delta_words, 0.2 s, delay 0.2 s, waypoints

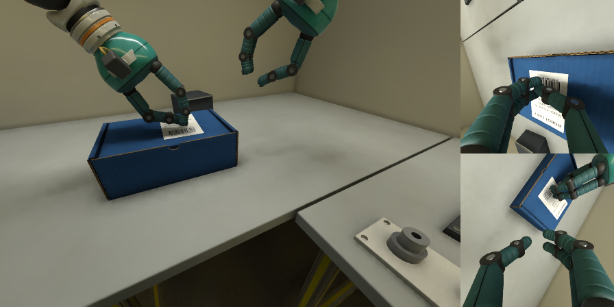R 50 40 355, -53 82 20, -76 -57 30, 17, tips 0 -18 146, 12 17 146, -12 16 146. L -96 117 322, 55 82 16, -79 57 -22, 0, tips 0 3 143, 12 -2 146, -12 -2 146. Base. Head -11 31. Camera 1049, 0 52 85, 100 0 0

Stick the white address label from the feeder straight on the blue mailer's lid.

R left 1 down 2 tipaway 0 open 1t500500500i500500500m500500500 L right 2 down 23 near 4 tipaway 0t500500500i500503499m500504499 B500500500 E501500
